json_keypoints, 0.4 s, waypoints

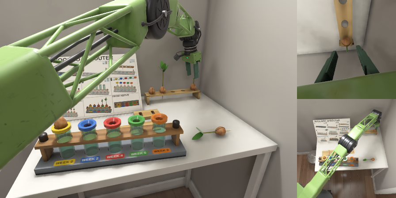R 1210 -88 134, 16 -13 -98, 65 76 0, 54. Base. Camera 261 -266 402, 83 40 -40, 43 -90 -1
{"arm": {"points": [1190.4, -72.4, 251.2, 1185.5, -116.6, 133.7, 1233.7, -60.2, 133.9]}, "base": [0.0, 0.0, 0.000]}

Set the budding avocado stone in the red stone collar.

{"arm": {"points": [1203.6, -82.8, 178.3, 1198.8, -126.9, 60.9, 1246.9, -70.5, 61.1]}, "base": [-0.1, 0.1, 0.000]}
